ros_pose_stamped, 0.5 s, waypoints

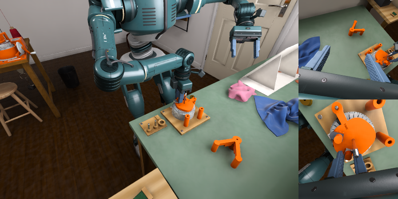R 324 -30 102, 0 0 -100, 97 -26 0, 21. L 416 235 286, 58 -51 -64, -65 -76 1, 79. Base. Camera 716 -427 570, -65 39 -65, 53 85 -3
right_pose: {position: {x: 0.3243, y: -0.0299, z: 0.1025}, orientation: {x: 0.793, y: 0.609, z: 0.001, w: 0.001}}
right_gripper: {position: 0.0213}
left_pose: {position: {x: 0.4160, y: 0.2353, z: 0.2862}, orientation: {x: 0.849, y: -0.315, z: 0.396, w: 0.151}}
left_gripper: {position: 0.0790}
base: {forward: 0.0000, left: 0.0000, turn_left: 0.000}

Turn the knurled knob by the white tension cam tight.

right_pose: {position: {x: 0.3236, y: -0.0308, z: 0.1023}, orientation: {x: 0.342, y: 0.940, z: 0.000, w: -0.003}}
left_pose: {position: {x: 0.4160, y: 0.2352, z: 0.2863}, orientation: {x: 0.849, y: -0.315, z: 0.396, w: 0.151}}
base: {forward: -0.0001, left: -0.0001, turn_left: 0.000}
